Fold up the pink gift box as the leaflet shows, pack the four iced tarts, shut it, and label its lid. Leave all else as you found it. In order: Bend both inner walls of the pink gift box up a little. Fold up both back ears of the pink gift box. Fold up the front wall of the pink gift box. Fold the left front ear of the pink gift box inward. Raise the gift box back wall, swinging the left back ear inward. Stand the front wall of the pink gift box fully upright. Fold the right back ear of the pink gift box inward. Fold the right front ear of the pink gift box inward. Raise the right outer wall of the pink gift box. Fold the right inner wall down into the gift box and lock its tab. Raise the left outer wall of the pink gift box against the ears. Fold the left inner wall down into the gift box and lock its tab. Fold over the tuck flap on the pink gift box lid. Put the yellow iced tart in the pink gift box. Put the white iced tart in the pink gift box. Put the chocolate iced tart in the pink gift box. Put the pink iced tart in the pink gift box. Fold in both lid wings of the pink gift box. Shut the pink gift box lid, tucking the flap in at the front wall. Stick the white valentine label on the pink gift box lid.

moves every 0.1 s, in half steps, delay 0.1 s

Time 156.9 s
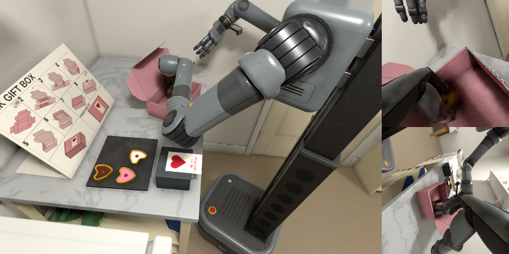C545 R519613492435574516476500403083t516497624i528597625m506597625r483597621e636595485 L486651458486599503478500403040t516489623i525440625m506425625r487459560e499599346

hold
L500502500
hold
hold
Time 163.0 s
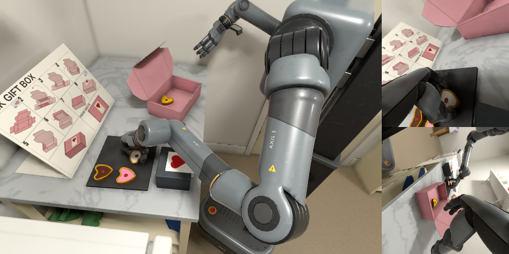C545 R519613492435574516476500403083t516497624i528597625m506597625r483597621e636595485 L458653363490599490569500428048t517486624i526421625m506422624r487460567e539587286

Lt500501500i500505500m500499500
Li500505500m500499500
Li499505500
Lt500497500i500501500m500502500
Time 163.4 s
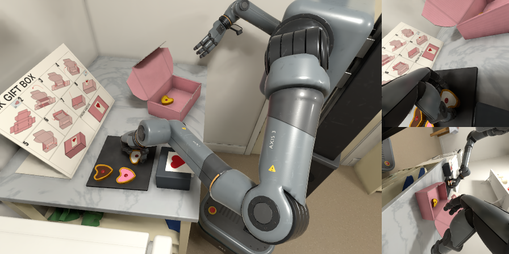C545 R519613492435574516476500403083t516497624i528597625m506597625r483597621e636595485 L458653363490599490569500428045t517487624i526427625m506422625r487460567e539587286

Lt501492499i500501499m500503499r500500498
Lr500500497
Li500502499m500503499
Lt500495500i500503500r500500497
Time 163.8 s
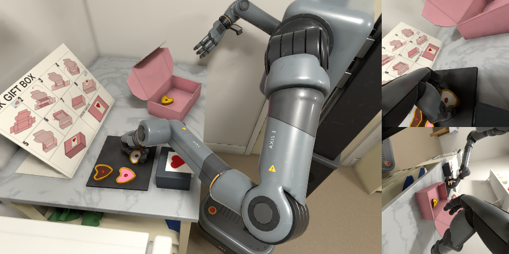C545 R519613492435574516476500403083t516497624i528597625m506597625r483597621e636595485 L458653362490599490569500428042t517484623i526427624m506423624r487460564e539587286

Lm500504500r500500497
hold
L500494500r500499498
L500472504500502500500
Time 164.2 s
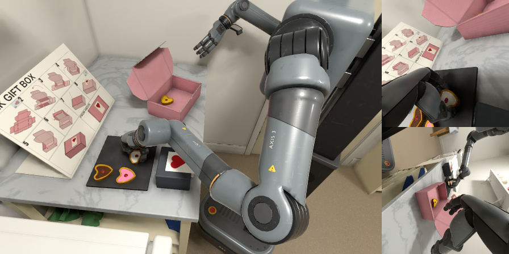C545 R519613492435574516476500403083t516497624i528597625m506597625r483597621e636595485 L458653363490599490569500428041t517484624i526428625m506424625r487460561e539587286

L503448514500506500500
L512434537500510500500
L520432560500514500500
L526440579500516500500
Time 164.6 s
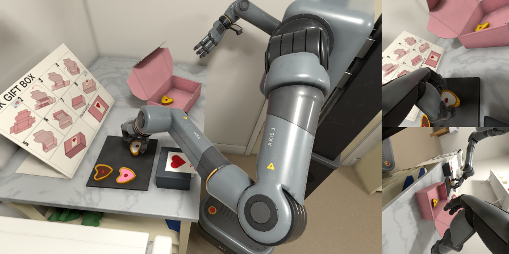C545 R519612492435574516476500403083t516497624i528597625m506597625r483597621e636595485 L460642368489599491565500424040t517484624i526429625m506424625r487459561e536584284

L529452589500516500500t499494499i500503499m500504499r500500499
L528468595500520500500
L528482599500526500500
L526488600502528499500
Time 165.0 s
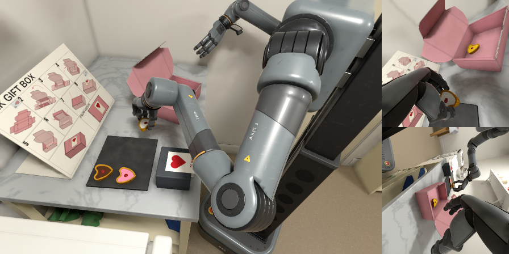C545 R519613492435574516476500403083t516497624i528597625m506597625r483597621e636595485 L466633388488599492554500416039t516483623i526430624m506425624r487459560e526587289

L524490601502528499500
L522492602500528500500
L525492603500528500500
L527494602502526499500
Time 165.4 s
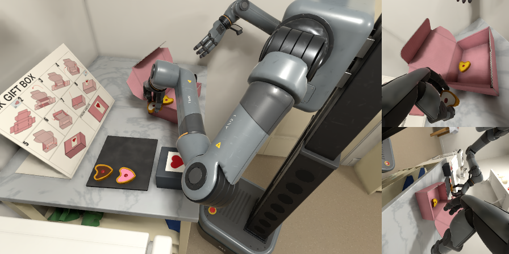C545 R519613492435574516476500403083t516497624i528597625m506597625r483597621e636595485 L471631410486599494535500406039t516483623i526430624m506425624r487459560e513592303

L526494600502526499500
L530494600502528499500
L534496598500526500500
L537502596500520500500
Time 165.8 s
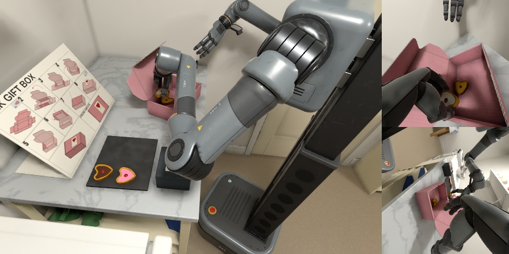C545 R519613492435574516476500403083t516497624i528597625m506597625r483597621e636595485 L478630432486599497516500401038t516482623i526430624m506425624r487459560e503596320

L539506595502514499500
L541516594503508501500t501495500
L539524586
L525518553
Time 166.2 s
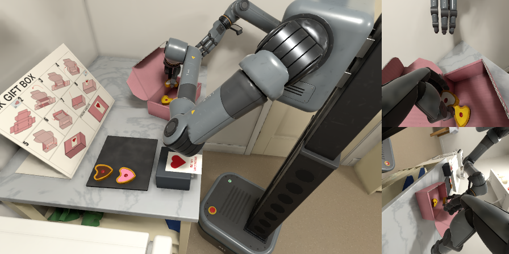C545 R519613492435574516476500403083t516497624i528597625m506597625r483597621e636595485 L486633452486599499507500400038t516482623i526430624m506425624r487459560e500599339

hold
hold
hold
hold
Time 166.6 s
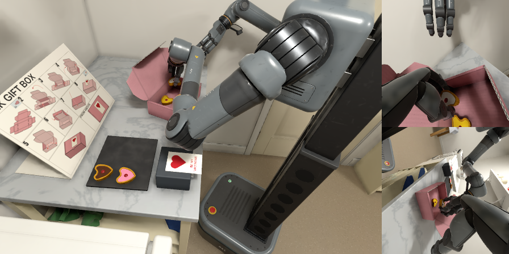C545 R519613492435574516476500403083t516497624i528597625m506597625r483597621e636595485 L488635457486599499507500400038t517482624i526430624m506425624r487459560e501600345

L504528507500488500500
L509554511500478500500
L507566508500484500500
L503564501500494500500
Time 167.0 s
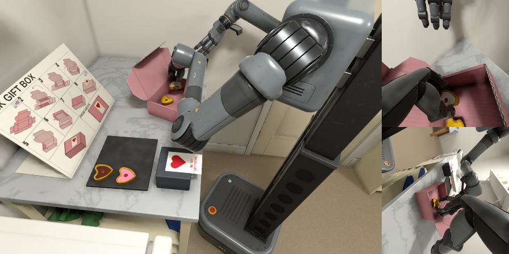C545 R519613492435574516476500403083t516497624i528597625m506597625r483597621e636595485 L489642458486599498516500401038t517482624i526430624m506425624r487459560e504603346

L499554498
L499540498
L500528500
L500520500
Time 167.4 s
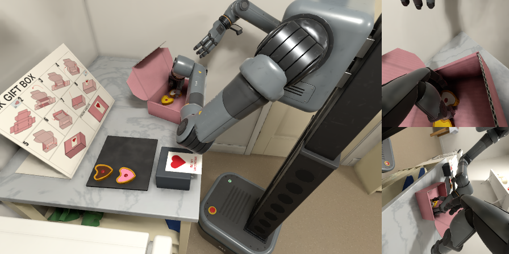C545 R519613492435574516476500403083t516497624i528597625m506597625r483597621e636595485 L489653458486599497518500402038t517482624i526430624m506425624r487459560e508606347

L502512499
hold
L500500500
hold
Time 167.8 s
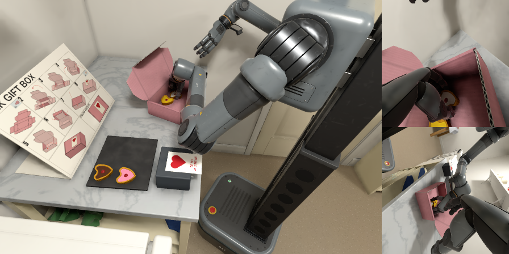C545 R519613492435574516476500403083t516497624i528597625m506597625r483597621e636595485 L489655458486599498517500402038t517482624i526430624m506425624r487459560e509606347

Lt500497499i500501500
Lt500499500i500501500m500501500
L500498500t500501500i500499500m500499500
Lt500501500i500498500m500498500
Lt500502500i500497500m500497500
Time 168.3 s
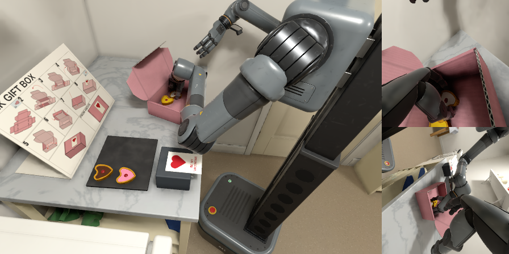C545 R519613492435574516476500403083t516497624i528597625m506597625r483597621e636595485 L489655458486599498517500402039t517483624i526430624m506425624r487459560e508606347

Lt500503500i500497500m500497500
Lt500505500i501493500m500495500r500500501
Lt500510500i501487501m500490500r500501504
Li501487501r500501505
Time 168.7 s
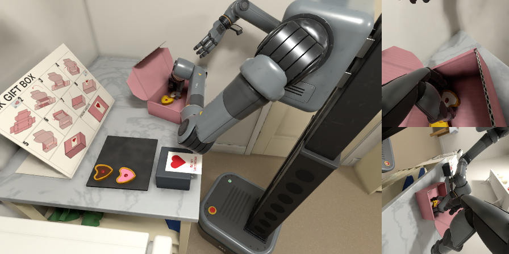C545 R519613492435574516476500403083t516497624i528597625m506597625r483597621e636595485 L489655458486599498517500402046t517486624i526426624m506421625r487459560e508606347

Lt500506500r500501505
hold
Lr500500502
hold
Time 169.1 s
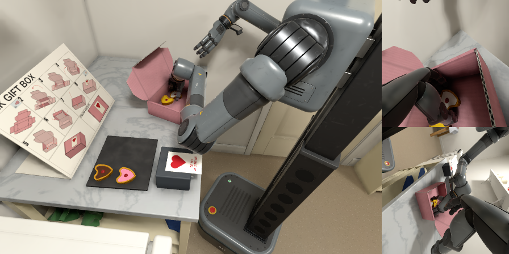C545 R519613492435574516476500403083t516497624i528597625m506597625r483597621e636595485 L489655458486599498517500402065t516494624i527413625m506413625r487460566e508606347

Lr500500501
L500492500i500499500m500499500
L500466500
L499438498t500502500i500497500m500498500
L497414490m500498500
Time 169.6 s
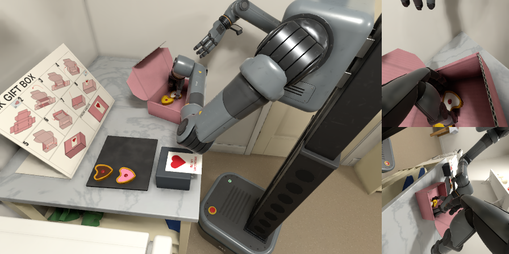C545 R519613492435574516476500403083t516497624i528597625m506597625r483597621e636595485 L489650458486599498517500402066t516494624i527412625m506412625r487460567e508606347

L493406479500498500500t500503500m500498500
L482428455500488500500
L469460432499480498500
L461484414499476498500
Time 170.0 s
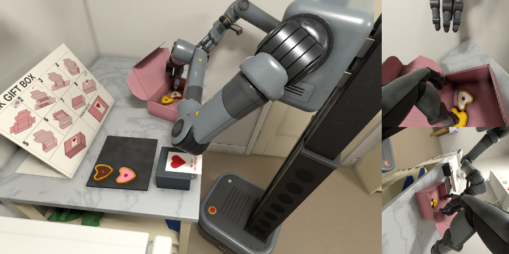C545 R519613492435574516476500403083t516497624i528597625m506597625r483597621e636595485 L486633451486599497523501403070t516497624i527410625m506410624r487460567e504603343

L458494404500476500500
L458498400498476501500
L456498401498478501500
L457498403500480500500e519478419
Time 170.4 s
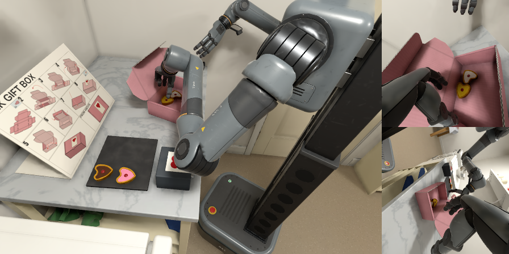C545 R519613492435574516476500403083t516497624i528597625m506597625r483597621e636595485 L477631430487599495540500408071t516497624i527410625m506410624r487460567e508602327

L457500403499480498500
L457500403499480498500
L456500401498480501500
L456500401498480501500
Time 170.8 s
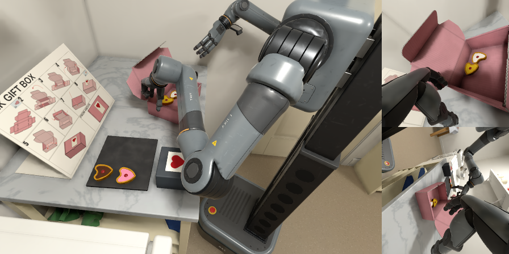C545 R519613492435574516476500403083t516497624i528597625m506597625r483597621e636595485 L468631409489599493553500415071t516497624i527410625m506410624r487460567e513597309

L457500403500480500500
L455500404500480500500
L453500403498480501500
L449500405498480501500
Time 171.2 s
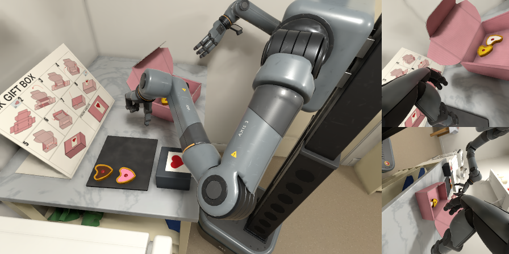C545 R519613492435574516476500403083t516497624i528597625m506597625r483597621e636595485 L458631388490599492565500424071t516497624i527410625m506410624r487460567e520591296

L447500406500482500500t500499500
L446500407500482500500
L444500408498482501500
L444500408497482499500
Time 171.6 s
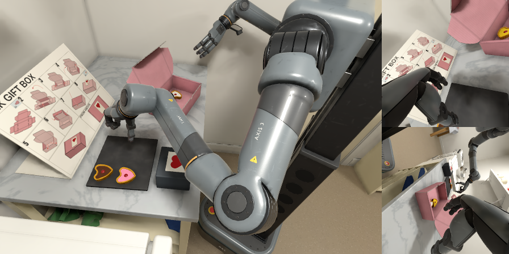C545 R519613492435574516476500403083t516497624i528597625m506597625r483597621e636595485 L447631367491599490575501434070t516497624i527410625m506410624r487460567e526584288

L445500409499480498500
L446500416500474500500
L452506426498472501500
L470534455498480501500
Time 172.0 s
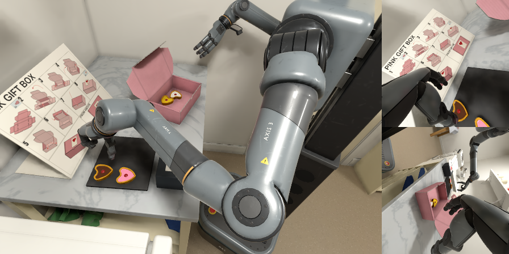C545 R519613492435574516476500403083t516497624i528597625m506597625r483597621e636595485 L435631348493599489585500447070t516497624i527410625m506410624r487460567e528581285

L489558485498490501500
L500546500
hold
hold
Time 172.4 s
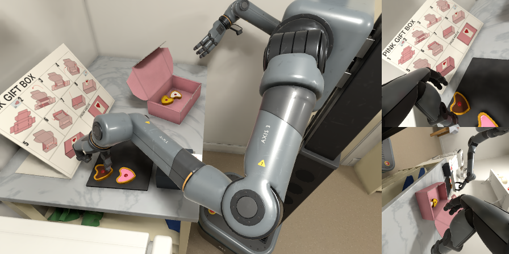C545 R519613492435574516476500403083t516497624i528597625m506597625r483597621e636595485 L432640344494599488588500453070t516497624i527410625m506410624r487460567e529585287

hold
L507532505500508500500
L513564507500514500500
L510566506
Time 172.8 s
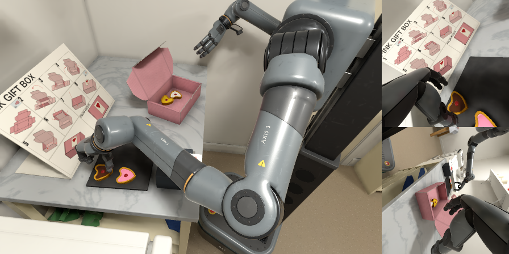C545 R519613492435574516476500403083t516497624i528597625m506597625r483597621e636595485 L433644345494599488587499450070t516497624i527410625m506410624r487460567e530586287

L504550503501504502500
L500526500
L500508500
hold
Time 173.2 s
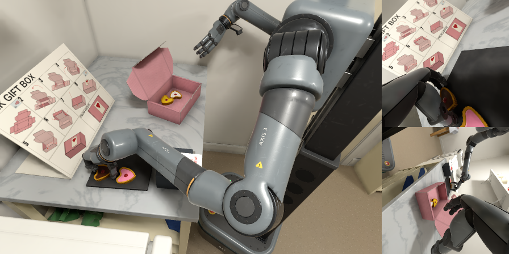C545 R519613492435574516476500403083t516497624i528597625m506597625r483597621e636595485 L434653345492599488585500447070t516497624i527410625m506410624r487460567e531589289

Lt500498500i500501500m500503500
L500500500t500495500i500503500m500505500
Lm500505500
Lt500496500i500503500m500505500
Lt500496500i500503500m500505500
Lt500496500i500503500m500505500
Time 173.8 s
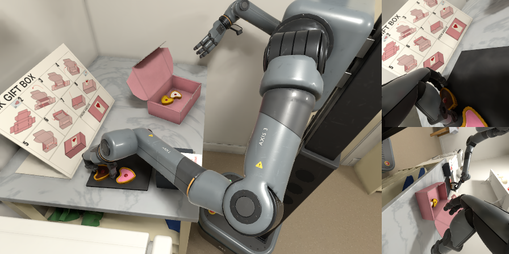C545 R519613492435574516476500403083t516497624i528597625m506597625r483597621e636595485 L434653346492599488585500447062t517492624i527412625m506415625r487460567e531589289

Lt500496500i500503500m500505500
Lt500496500i500503500m500505500
Lt500501500i500504500m500499500
Lm500499500
Li500504500
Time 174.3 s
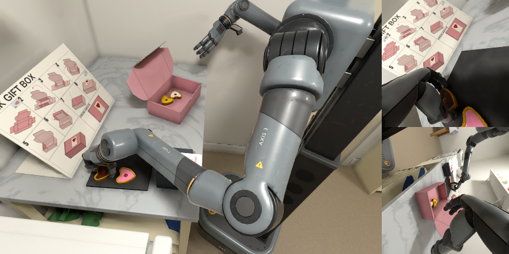C545 R519613492435574516476500403083t516497624i528597625m506597625r483597621e636595485 L434653346492599488585500447055t517490624i527417625m506419625r487460567e531589289

Li500504500
Li500505500
Li500505500
Li500505500
Li499506500
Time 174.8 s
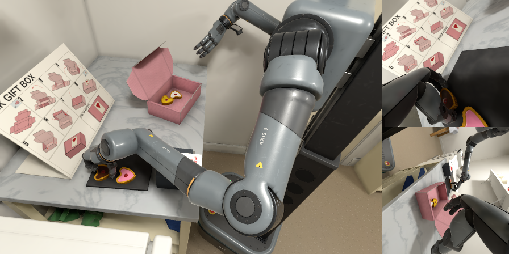C545 R519613492435574516476500403083t516497624i528597625m506597625r483597621e636595485 L434653346492599488585500447054t516490624i526422625m506418625r487460567e531589289

Li499506500
Li499506500
Lt500497500i500502499m500501500
Lt501493500i500502499m500503499r500500498
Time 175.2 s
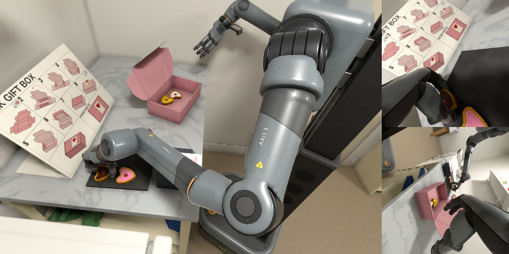C545 R519613492435574516476500403083t516497624i528597625m506597625r483597621e636595485 L434653346492599488585501447052t516491624i526426625m506418625r487460567e531589289

Lr500500497
Li500503500
Lt500495500m500503500r500500497
Lr500500497
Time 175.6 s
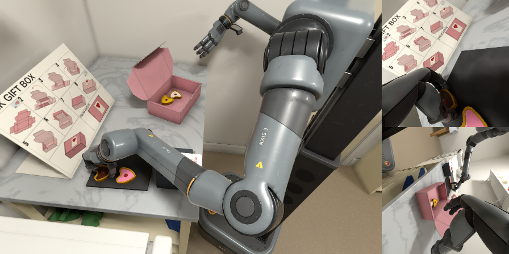C545 R519613492435574516476500403083t516497624i528597625m506597625r483597621e636595485 L434653345492599488585500447050t517489624i526426625m506419624r487460564e531589289

hold
L500496500
L501476502500502500500r500499499
L504452507500508500500
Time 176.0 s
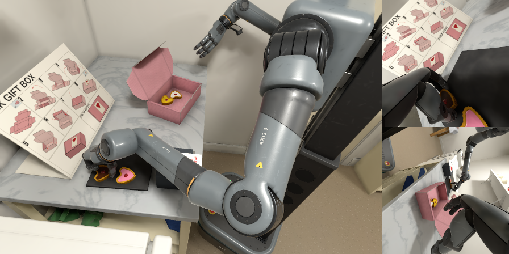C545 R519613492435574516476500403083t516497624i528597625m506597625r483597621e636595485 L434652346492599488585500447049t517489624i526427625m506420625r487460561e531589289

L519440530500516500500
L536436553500524500500
L547442568500526500500t500494499i500503499m500503499r500499499
L551452575500526500500
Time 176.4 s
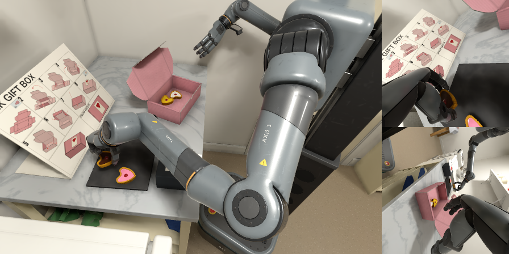C545 R519613492435574516476500403083t516497624i528597625m506597625r483597621e636595485 L439639353490599489577501436048t517488624i526427625m506420625r487459560e530583285

L553468578499528498500
L554478580499530498500
L554486577502534499500
L557490574502536499500
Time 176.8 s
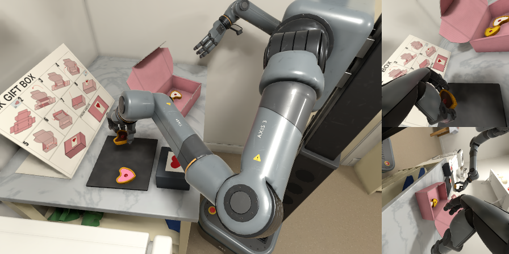C545 R519613492435574516476500403083t516497624i528597625m506597625r483597621e636595485 L451633371489599491562500421047t516487623i526428624m506421624r487458560e526581285

L558492571500536500500
L557492569500536500500
L557494569502536499500
L557496569502536499500
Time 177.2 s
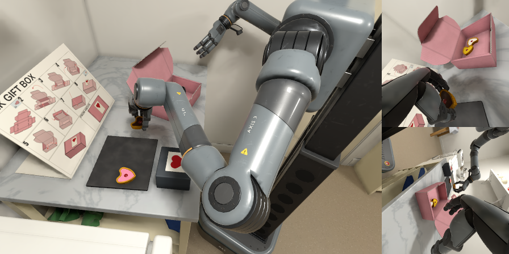C545 R519613492435574516476500403083t516497624i528597625m506597625r483597621e636595485 L463632386487599494538500407046t516487623i526428624m506421624r487458560e521580287

L557496569502536499500
L554494568500536500500
L555494570500536500500
L554496573502538499500
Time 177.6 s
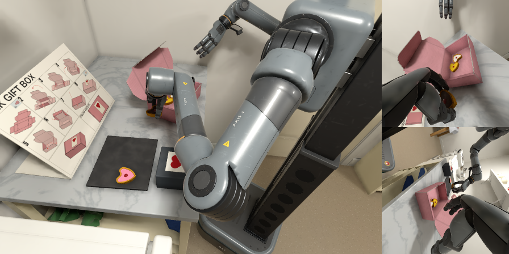C545 R519613492435574516476500403083t516497624i528597625m506597625r483597621e636595485 L475631401485599498512500401046t516487623i526428624m506421624r487458560e513581293

L553498574501538497500t500495500i500503500m500503500
L552498576500536500500
L551496579500536500500
L547498581502534499500
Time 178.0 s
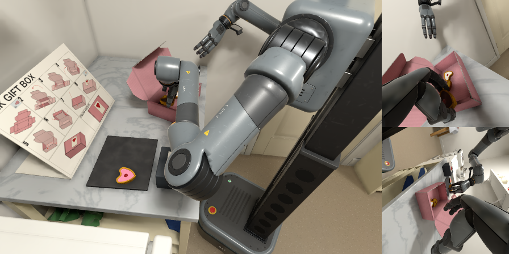C545 R519613492435574516476500403083t516497624i528597625m506597625r483597621e636595485 L487630418486599502484500401045t516487623i526429625m506421624r487458560e504586304

L543502586502528499500
L541508590500520500500
L542516591
L540524583
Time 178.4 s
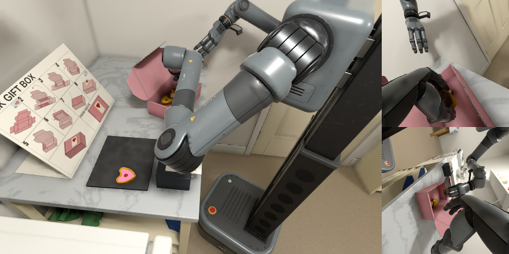C545 R519613492435574516476500403083t516497624i528597625m506597625r483597621e636595485 L496632437487599504466499406045t516487623i526429625m506421624r487458560e497592322

L524518551502500499500
L509506516
hold
hold
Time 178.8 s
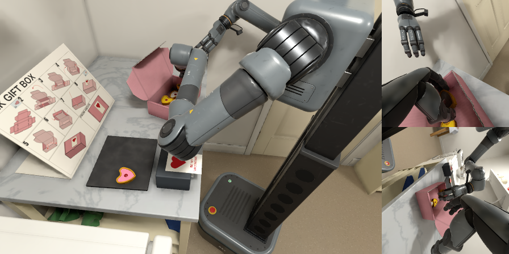C545 R519613492435574516476500403083t516497624i528597625m506597625r483597621e636595485 L501635446487599504465500406045t516486623i526429625m506421624r487458560e497596334

hold
hold
L502538508500494500500
L505576513500488500500
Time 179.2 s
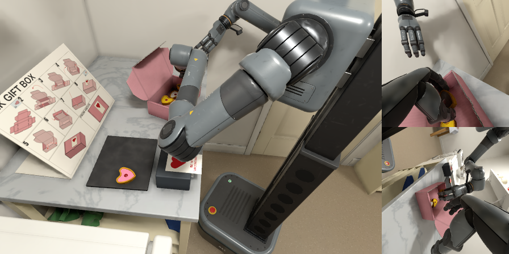C545 R519613492435574516476500403083t516497624i528597625m506597625r483597621e636595485 L501635446487599505466500406045t516486623i526429625m506422624r487458560e498596333

L506582510500490500500
L502568503
L500550500
L500534500
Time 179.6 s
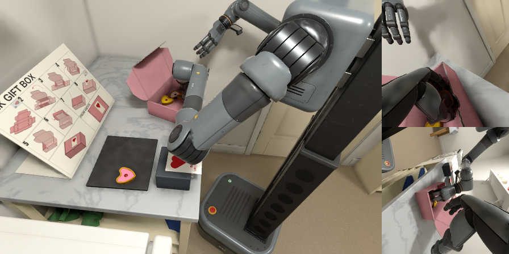C545 R519613492435574516476500403083t516497624i528597625m506597625r483597621e636595485 L501652447487599504471500404045t516486623i526429625m506422624r487458560e503601335

hold
L502504499
hold
hold
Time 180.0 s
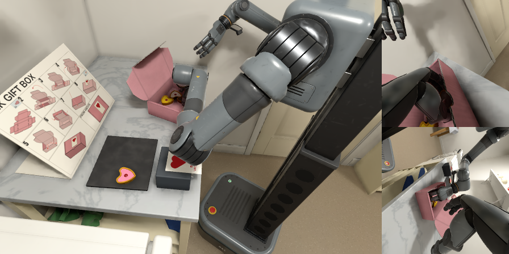C545 R519613492435574516476500403083t516497624i528597625m506597625r483597621e636595485 L502655448487599504471500404044t516486623i526429625m506422624r487458560e504602335

Lt500497500i500501500
Lt500499500m500501500
L500498500t500501500i500499500m500499500
Lt500501500i500499500m500498500
Lt500502500i500498500m500497500
Lt500503500i500497500m500497500
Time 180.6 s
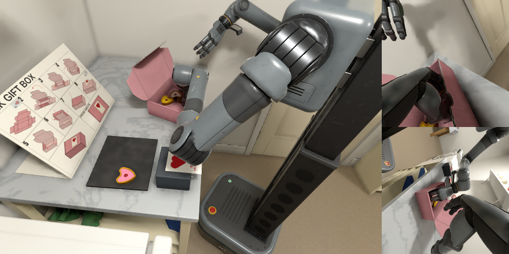C545 R519613492435574516476500403083t516497624i528597625m506597625r483597621e636595485 L502654448487599504471500404047t516487623i526428625m506420624r487458560e504602335

Lt500506500i501492500m500495500r500500501
Lt500508500i501486500m500492500r500501504
Lt501506500r500501505
Lt501502500m500497500r500501505
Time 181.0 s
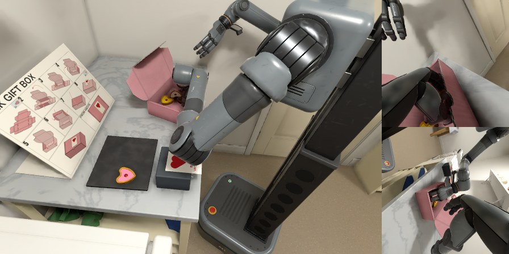C545 R519613492435574516476500403083t516497624i528597625m506597625r483597621e636595485 L502654448487599504471500404058t516493623i527420625m506415625r487458561e504602335

Lt501499500
Lm500501500r500501502
L500494500i500499500
L500468500r500500501
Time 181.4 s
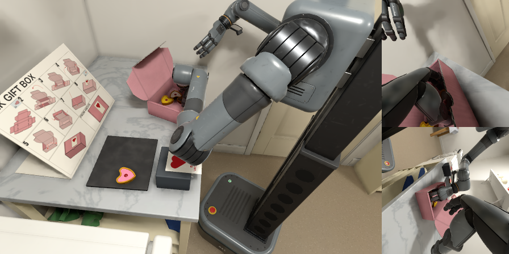C545 R519613492435574516476500403083t516497624i528597625m506597625r483597621e636595485 L502654448487599504471500404065t517494623i527413625m506412625r487460566e504602335

L499440498t500502500i500498500m500498500
L496416493i500498500
L492408482500498500500i500498500
L484430463500488500500t500502500m500499500
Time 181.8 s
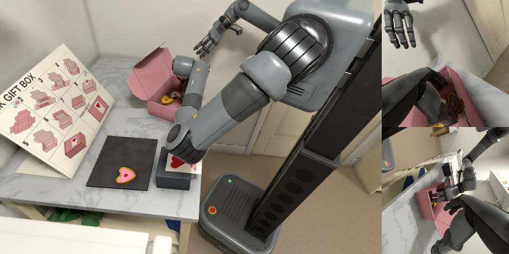C545 R519613492435574516476500403083t516497624i528597625m506597625r483597621e636595485 L501643447487599504471500404068t517495623i527411625m506411625r487460567e501599334

L476460445500478500500i500499500m500499500
L467484424499472498500e525494429
L459494410499470498500e531490416
L456498405500472500500e533480411
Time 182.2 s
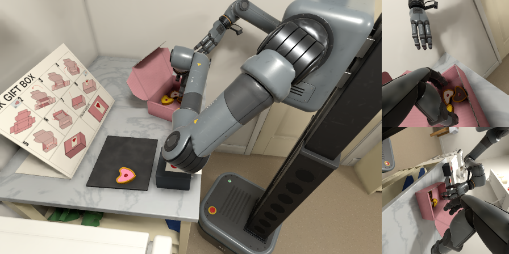C545 R519613492435574516476500403083t516497624i528597625m506597625r483597621e636595485 L496632436487599503485501401070t517497623i528410625m506410624r487460567e502597323

L456498405498474501500e534470413
L455498406498476501500
L456498408500478500500
L456500405500478500500
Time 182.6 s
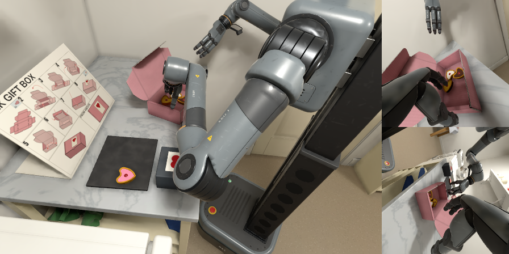C545 R519612492435574516476500403083t516497624i528597625m506597625r483597621e636595485 L486631415486599500505500400071t517497623i528410625m506410624r487460567e509590304

L456500405498478501500
L456500405497478499500
L456500405499478498500e545450445
L456500405500478500500
